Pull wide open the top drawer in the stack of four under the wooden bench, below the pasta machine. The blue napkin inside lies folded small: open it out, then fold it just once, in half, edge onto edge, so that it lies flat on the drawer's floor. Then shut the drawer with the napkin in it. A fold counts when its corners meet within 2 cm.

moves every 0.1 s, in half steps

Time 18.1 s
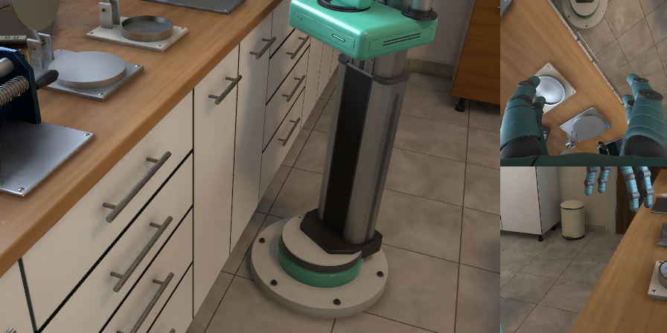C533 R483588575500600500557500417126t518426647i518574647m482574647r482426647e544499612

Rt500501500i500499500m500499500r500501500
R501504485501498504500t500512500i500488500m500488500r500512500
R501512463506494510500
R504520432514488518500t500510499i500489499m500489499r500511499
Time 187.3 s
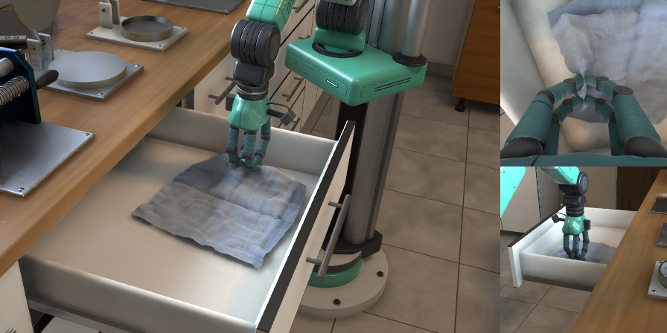C533 R507660497500600500454500411000t518494647i518509647m482508646r482492646e535562558

R476446449500502500500
R468452439500502500500
R463462433
R462480429496500501500
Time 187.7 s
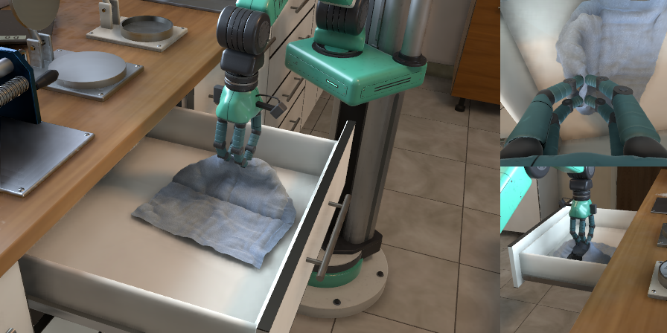C533 R501651485500600500453500412000t518494647i518509647m482508646r482492646e533569553

R462492429493500503500
R467502438491500505500
R473506453491500505500
R485506472493500503500
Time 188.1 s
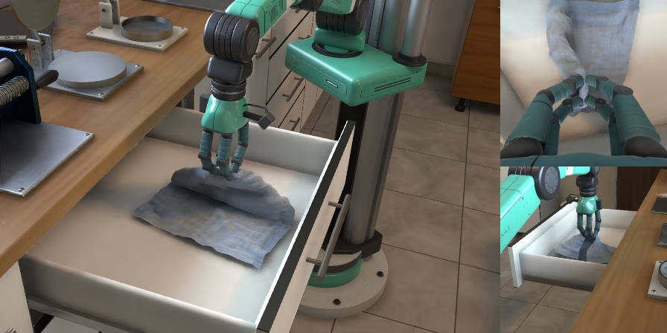C533 R495651474497600495453495412000t518494647i518509647m482508646r482492646e529584546

R493502488
R499498496498500501500
hold
hold
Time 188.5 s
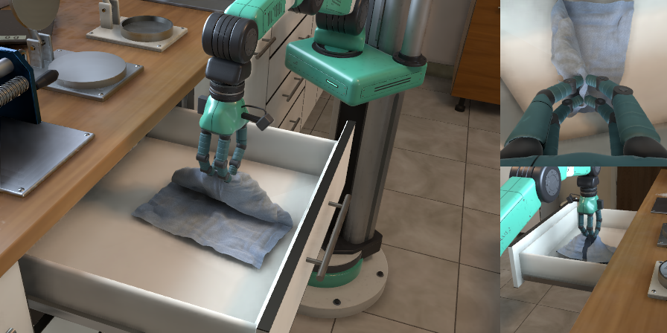C533 R494651473497600494453493412000t518494647i518509647m482508646r482492646e529586545

hold
hold
R493510488493500503500
R485520473488500507500
R478532461484500508500
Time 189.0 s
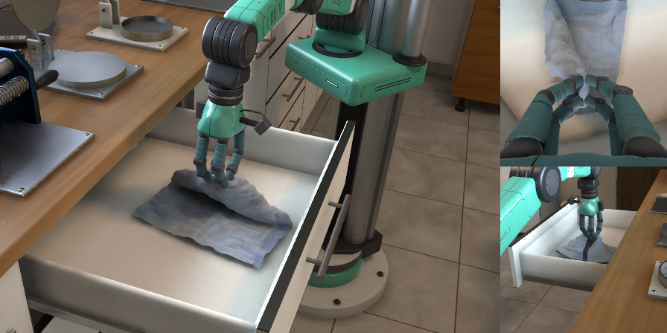C533 R493653470494599489454488412000t518494647i518509647m482508646r482492646e529586545

R477542457484500508500
R478550459483500507500
R480552465485500506500
R486546475490500506500
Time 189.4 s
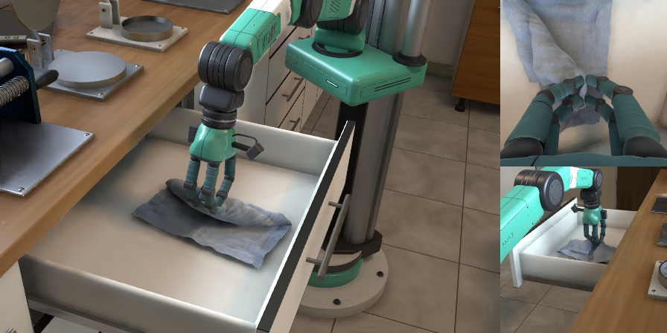C533 R489663462490597479454477414000t518494647i518509648m482508646r482492646e527592543

R492538484493500505500
R496520491
hold
hold
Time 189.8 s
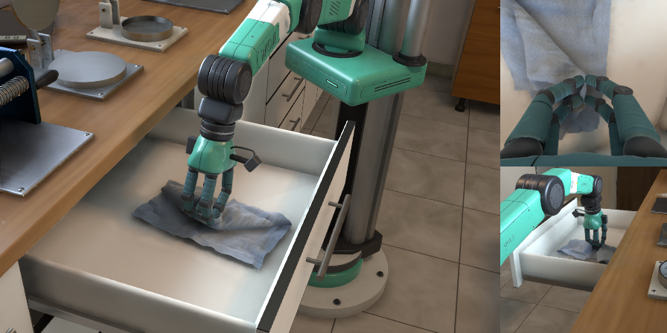C533 R488667461489597477455475414000t518494647i518509648m482508646r482492646e527595542

hold
R500500500i500487494
Rt500504497i500492496m500495497r500505497
Rt500495499i500502498m500504499r500497499
Rt500489499i500508499m500509500r500491500
Rt500488500i500510500m500511501r500489501
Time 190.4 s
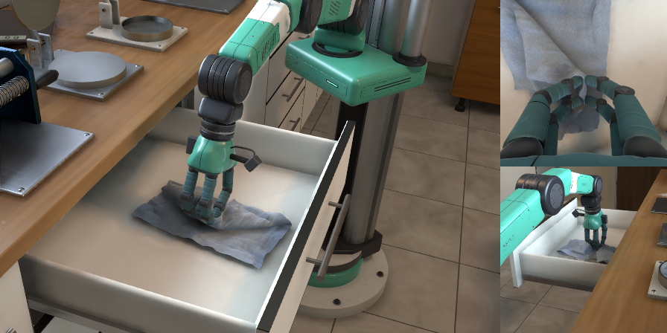C533 R488667461489597477455474415005t518489646i518510646m482510645r482490645e527595542

Rt500492500m500508501r500492501
hold
Ri500501500
hold
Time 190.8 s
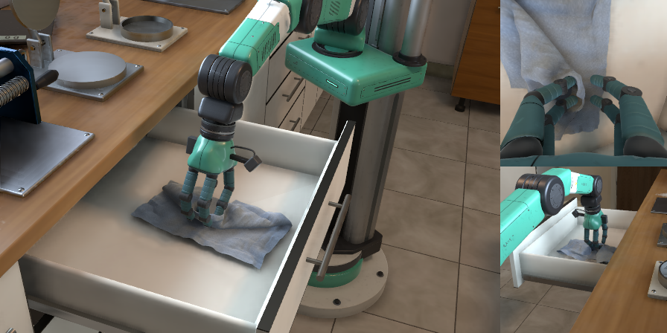C533 R488667461489597477455474415020t518482646i518518647m482518646r482482646e527595542

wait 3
R500498500
R501486502500502500500
R503474501499504498500
R503462503499506498500
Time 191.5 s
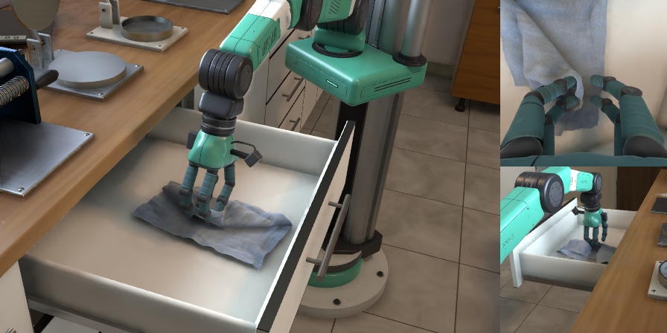C533 R488663461489597477453474415020t518482646i518518647m482518646r482482646e527594543

R503460503499508498500
R503460503
R503470501499504498500
R500482500
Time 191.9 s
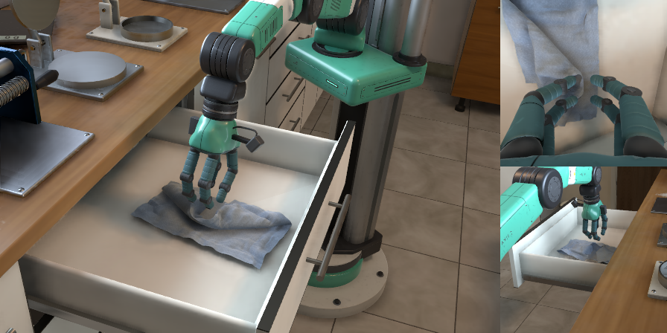C533 R489657461489597477450475417020t518482646i518518647m482518646r482482646e528590544

R500494500
R500500500500502500500
hold
R500500500
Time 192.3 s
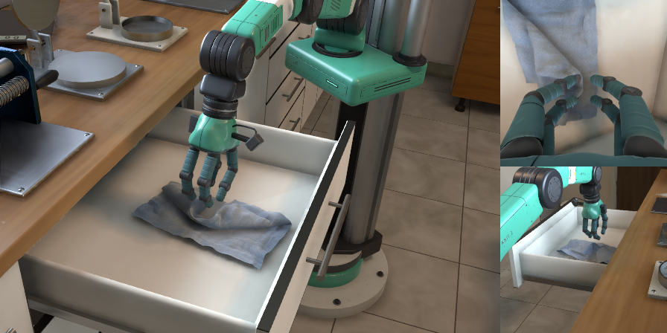C533 R488656461489597477449475418020t518482646i518518647m482518646r482482646e528590544

hold
hold
R508502510507498502500
R519506522514498503500
R532510537523500504500
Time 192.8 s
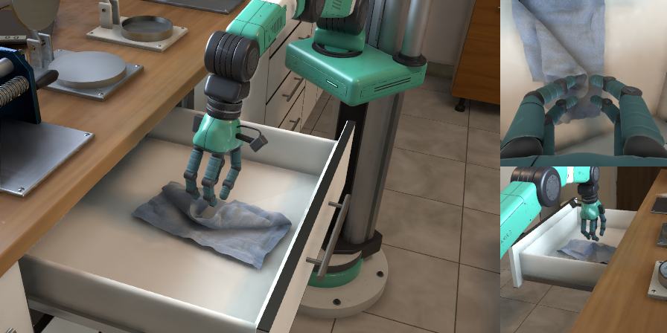C533 R491657464488598483450479416020t518482646i518518647m482518646r482482646e529589543

R539512545530500506500
R540514549534500506500
R539514545532498505500
R532512537526500505500
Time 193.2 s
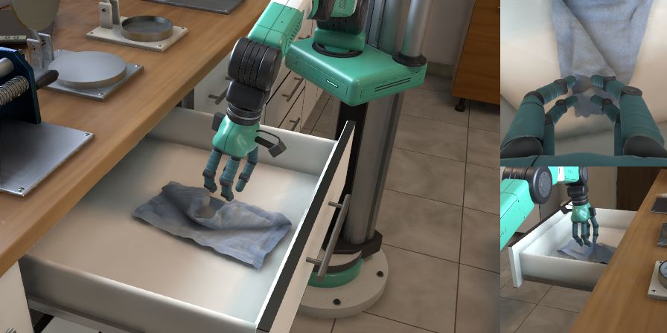C533 R498660474484599503451495413020t518482646i518518647m482518646r482482646e534588542

R523508525519500504500
R512504515511500502500
hold
hold
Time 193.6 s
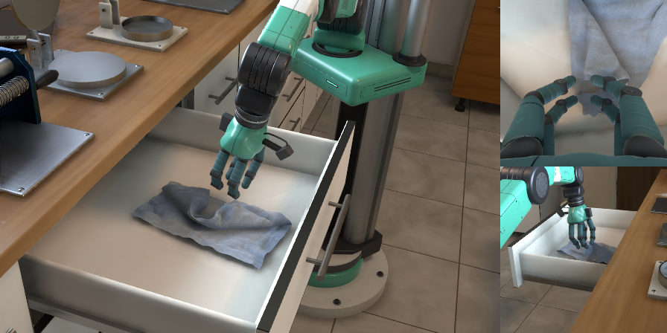C533 R500660476483598510451500413020t518482646i518518647m482518646r482482646e537588541

hold
R498506501500506500500t500504500i500496500m500496500r500504500
R499514503500512500500t500506498i500490497m500490497r500510497
R497522503500516500500t500503500i500497500m500497500r500503500
R495522504500518500500t500507498i500488496m500489496r500512496
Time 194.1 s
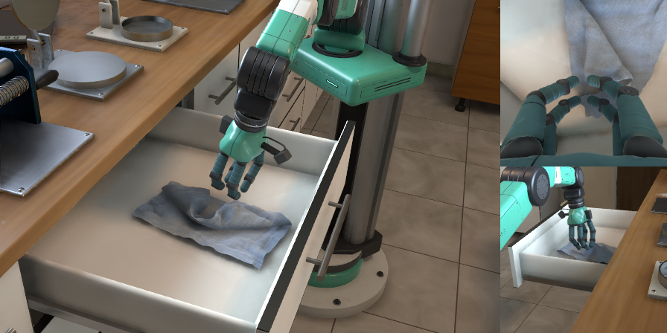C533 R500663477484598511446500416010t518486645i518512645m482512645r482488645e536590540

R495518504500516500500t500499501i500503501m500502501r500497501
R497514503499514498500t500504498i500492497m500492497r500508497
R499510503t500497501i500506502m500505502r500494502
Rt500498501
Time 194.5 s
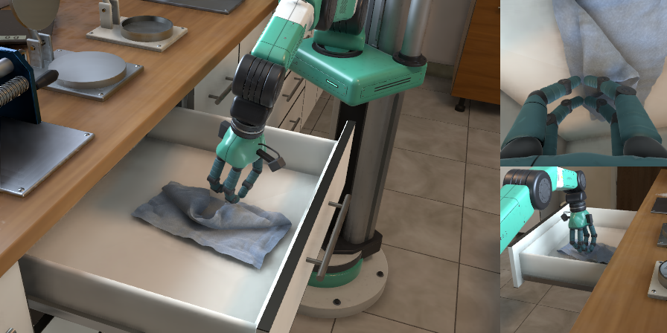C533 R499665477485598512438500421004t518489645i518508644m482508644r482492644e535592540

Rm500506503
hold
hold
R500514500
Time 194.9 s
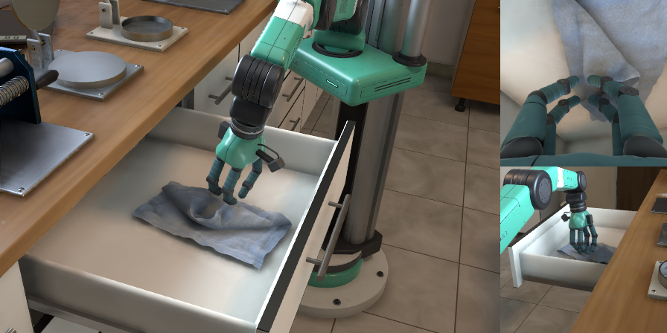C533 R499666478485598512438500421012t518486646i518514646m482514647r482486646e535592540

R500526500
R500532500
R499524498
R500514500
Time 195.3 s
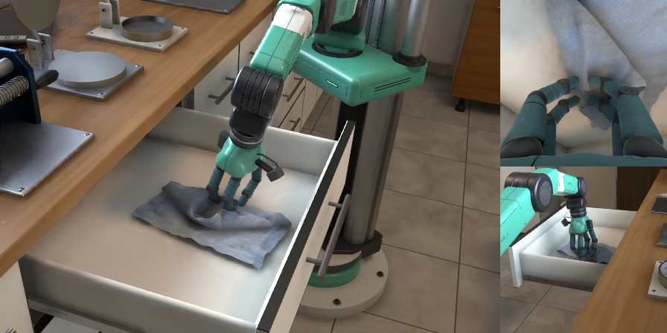C533 R499671477485598512438500421012t518486646i518514646m482514647r482486646e535594539

R500506500
hold
Ri500501501
hold
R500504500
R500506500
hold
Ri500502501
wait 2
Rt500504501i500497501m500494500r500504501
Ri500496501
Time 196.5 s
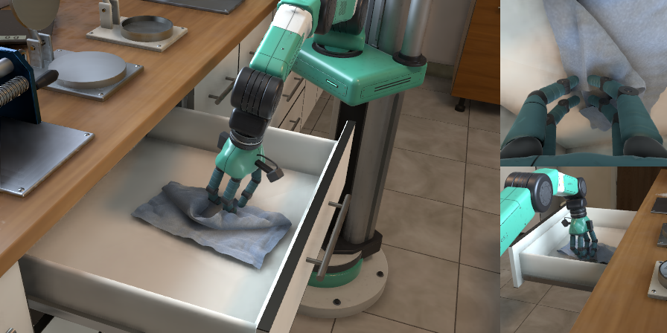C533 R499671477485598511438500421010t518487646i518513646m482513647r482486646e535594539

Rt500505500r500505500
Rt500506500i500495500m500494500r500506500
Rt500506500i500495500m500494500r500506500
Rt500506500i500495500m500494500r500506500
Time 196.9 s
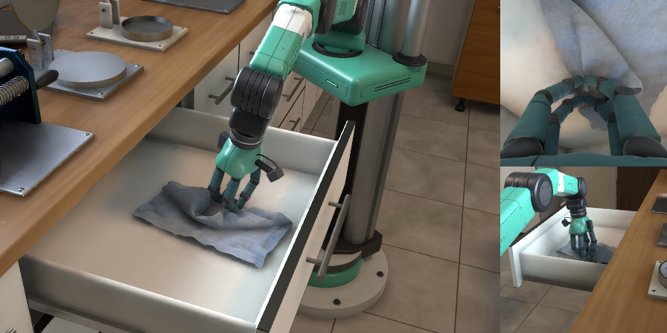C533 R499671477486598511438500421001t518492647i518509646m482507647r482492647e535594539

Rt500506499i500495500m500493499r500506499
Rt500502499i500494500r500507499
Rt501504499i500497499m500495498r500505498
Rt501508497i500492496m500490495r500511495
Rt500510496i500489494m500485493r500514493
Rr500514493
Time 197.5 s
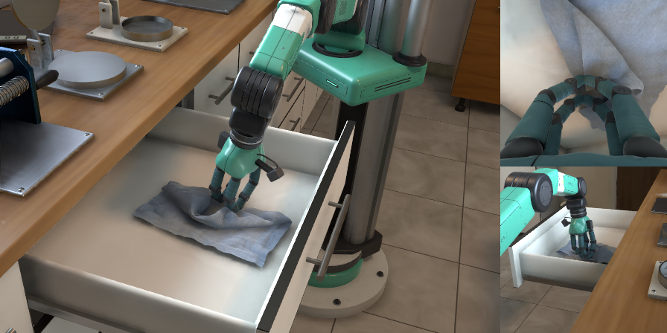C533 R499671477486598511438500421000t518496647i518507647m482505648r482494648e535594539

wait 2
R501492497
R500476496
R502462493501500502500t500508496
R502462493i500488495
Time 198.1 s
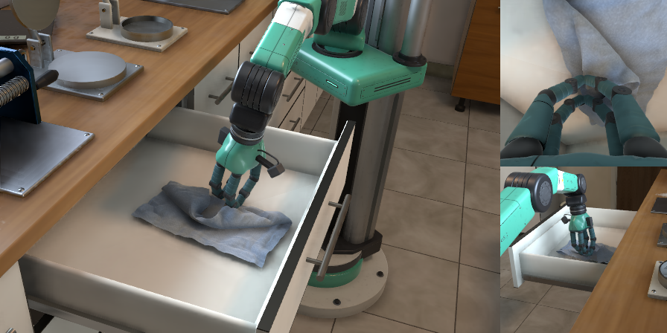C533 R499667477485598512438500421000t518496647i518507647m482505648r482494648e535594539

R502476495m500486493
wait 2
Rt500502499i500496499m500496498r500505498
hold
Rm500496498r500505498
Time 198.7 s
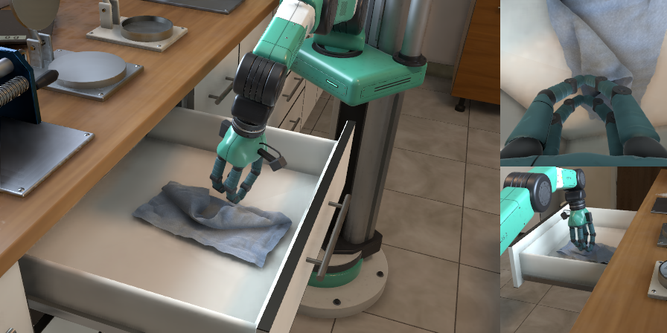C533 R500664476485598512438500421000t518494647i518507647m482506648r482494648e535594539

Rt500502499m500496498r500504498
Ri500497499m500497498
Rm500496498
Rt500503498i500496498
Rm500495498
Rm500495497r500505497
Rt500504498i500494498m500494497r500506497
Rt500505498i500494497m500493497r500507497
Rt500504498m500494497r500506497
Rt500499499i500499498m500499498r500501498
Rt500492499i500507499m500507499r500493499
Rt500489500i500510500m500511500r500489500
hold
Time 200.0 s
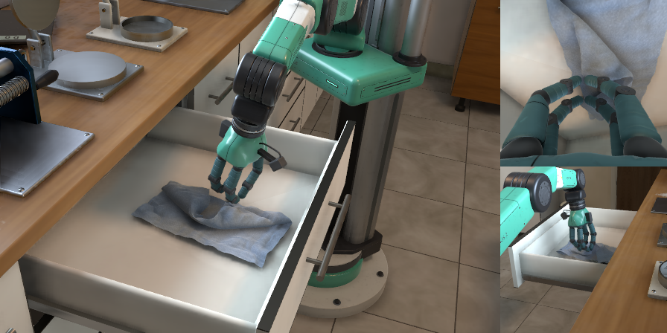C533 R500664476485598512438500421007t518488646i518511646m482511646r482489646e535594539

hold
hold
hold
R498504501
R495516504t500501500m500499500r500501500
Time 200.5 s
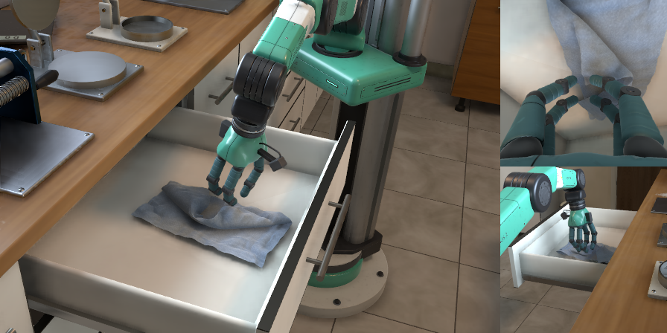C533 R500664476485598512438500421017t518483647i518517646m482517647r482483647e535594539

R493526505
R495530504
R497526503
R499522503
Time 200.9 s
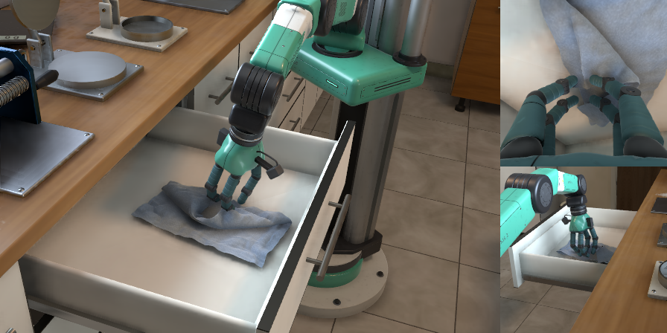C533 R499669477485598512438500421017t518484647i518517646m482516647r482484647e535595539

R498516501
hold
R500504500
hold
Ri500500501
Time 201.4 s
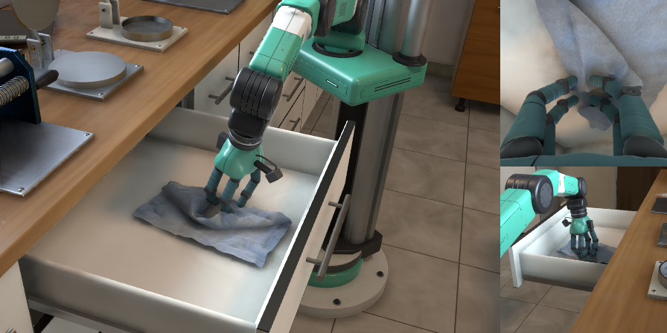C533 R499671477485598512438500421016t518484647i518516646m482516647r482484647e534595539

Rt500502500i500499501m500497500r500503500
Rt500505500i500496500m500494500r500505500
Ri500495500r500505500
Rt500505500i500495500m500494500r500505500
Rt500505500i500496500m500494500r500505500
